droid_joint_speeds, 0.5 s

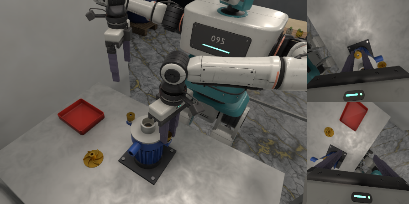R joints 120 67 -94 123 -67 103 124, 340 -279 279, 0 0 -100, -91 -42 0, 128. L joints 111 12 -105 87 -68 81 -28, 452 13 201, 0 0 -100, 99 -16 0, 27. Torso joints 347. Base. Camera 785 188 708, -59 -41 -69, -59 81 2

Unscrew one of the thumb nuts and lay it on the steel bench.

[0.00, 0.00, 0.00, 0.00, 0.00, 0.00, 0.00, 0.00, 0.19, -0.05, -0.24, 0.02, 0.21, -0.19, 2.02, 1.00, 0.000, 0.000, 0.000, 0.000]
